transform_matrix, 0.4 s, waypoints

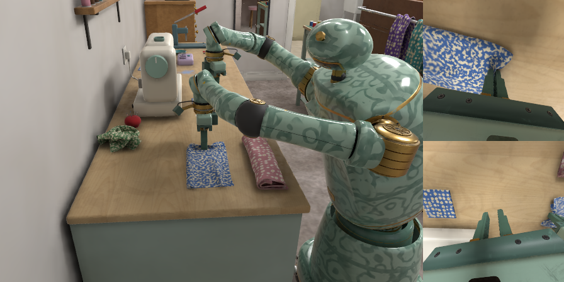R 525 -355 255, 0 1 -100, -27 96 0, 20. L 577 -123 145, 0 6 -100, 0 -100 -6, 3. Base. Camera 622 902 686, -6 -89 -46, -100 7 0
right matrix: -0.961 -0.275 0.005 0.525 -0.275 0.961 0.006 -0.355 -0.006 0.005 -1.000 0.255; gripper: 0.020
left matrix: 1.000 0.002 -0.003 0.577 0.002 -0.998 0.056 -0.123 -0.003 -0.056 -0.998 0.145; gripper: 0.003
base: 0.000 0.000 0.000

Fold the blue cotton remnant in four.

right matrix: -0.961 -0.275 0.004 0.525 -0.275 0.961 0.006 -0.355 -0.006 0.005 -1.000 0.255
left matrix: 1.000 0.002 -0.002 0.576 0.002 -1.000 -0.014 -0.117 -0.002 0.014 -1.000 0.157; gripper: 0.004
